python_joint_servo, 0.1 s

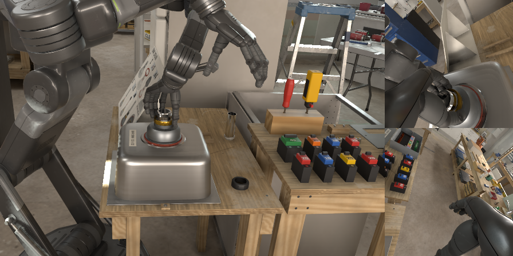R joints 83 44 -68 104 -122 88 -125, 529 -188 391, -1 0 -100, 100 0 -1, 96, tips 15 -12 123, 21 106 124, 4 106 125, -13 107 122, -28 104 102. L joints 88 -6 -112 78 -64 97 39, 319 -25 191, -1 0 -100, 75 -66 -1, 50, tips 26 -15 125, 21 -79 125, 4 -81 125, -13 -76 122, -28 -78 109. Torso joints 375. Base. Camera 676 -994 623, -25 88 -41, 95 30 7
right.servo_j([1.451, 0.770, -1.179, 1.821, -2.123, 1.529, -2.187])
right.gripper.move(0.096)
right.move_thumb(0.015, -0.012, 0.123)
right.move_index(0.021, 0.106, 0.124)
right.move_middle(0.004, 0.106, 0.125)
right.move_ring(-0.013, 0.107, 0.122)
right.move_little(-0.028, 0.104, 0.102)
left.servo_j([1.532, -0.096, -1.949, 1.360, -1.110, 1.698, 0.679])
left.gripper.move(0.050)
left.move_thumb(0.026, -0.015, 0.125)
left.move_index(0.021, -0.079, 0.125)
left.move_middle(0.004, -0.081, 0.125)
left.move_ring(-0.013, -0.076, 0.122)
left.move_little(-0.028, -0.078, 0.109)
torso.move(0.375)
base.move(0.000, 0.000, 0.000)

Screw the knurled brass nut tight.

right.servo_j([1.452, 0.768, -1.180, 1.820, -2.123, 1.530, -2.187])
left.servo_j([1.530, -0.095, -1.946, 1.365, -1.106, 1.693, 0.680])
left.gripper.move(0.061)
left.move_thumb(0.021, -0.007, 0.125)
left.move_index(0.021, -0.087, 0.125)
left.move_middle(0.004, -0.088, 0.125)
left.move_ring(-0.013, -0.086, 0.122)
left.move_little(-0.028, -0.088, 0.109)
base.move(0.000, 0.000, 0.001)
